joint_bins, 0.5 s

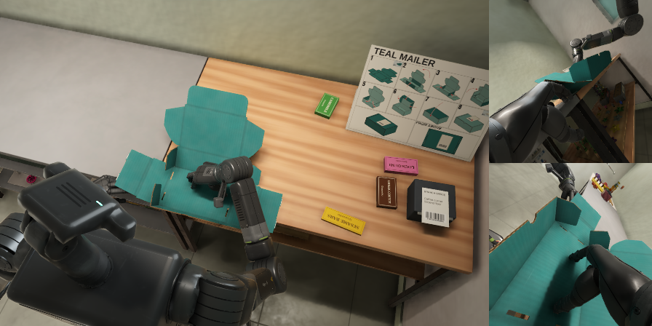R joints 24 13 -29 101 52 -87 -49, 396 -26 795, 5 2 -100, 7 100 3, 96, tips 15 -12 123, 23 98 127, 6 100 124, -10 41 64, -22 40 58. L joints -19 35 3 93 129 -61 -107, 317 238 759, 38 -64 -67, -34 58 -74, 67, tips 15 -6 125, 24 -88 126, 6 -87 125, -10 -40 66, -21 -39 60. Torso joints 296. Base. Camera -88 -335 1969, 45 16 -88, 28 -96 -4

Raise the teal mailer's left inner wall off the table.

128 128 128 128 128 128 128 244 128 128 128 128 128 128 128 128 128 128 128 129 128 128 128 168 149 105 145 121 112 170 177 128 128 128 128 128 128 128 128 128 128 128 128 128 128 128 128 128 128 128
